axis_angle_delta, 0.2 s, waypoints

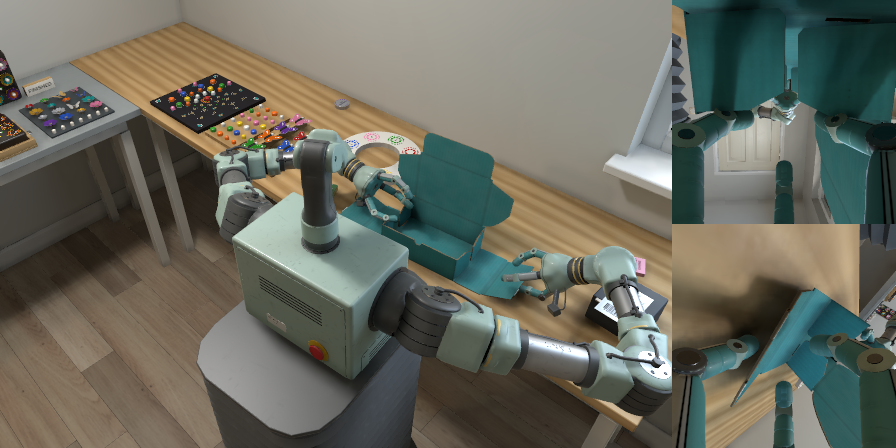R 454 -232 41, 1 79 -61, 0 61 79, 54, tips 0 -35 146, 30 18 146, -30 17 147. L 455 93 98, -3 -97 -25, 85 10 -52, 64, tips 0 40 147, 34 -20 146, -35 -20 147. Base. Camera -520 -487 1032, 58 48 -66, 62 -78 -3

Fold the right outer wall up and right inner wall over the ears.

right position: 0.1 1.7 3.3; rotation: 1.00 0.03 -0.01 3.5; gripper: 5.4; thumb: 0.0 0.0 0.0; index: 0.0 0.0 0.0; middle: 0.0 0.0 0.0
left position: 0.0 0.0 -0.5; rotation: -0.38 -0.91 0.16 0.6; gripper: 6.9; thumb: 0.0 0.1 0.0; index: 1.1 0.4 0.1; middle: 0.0 0.0 0.0
base: 0.0 0.0 0.0
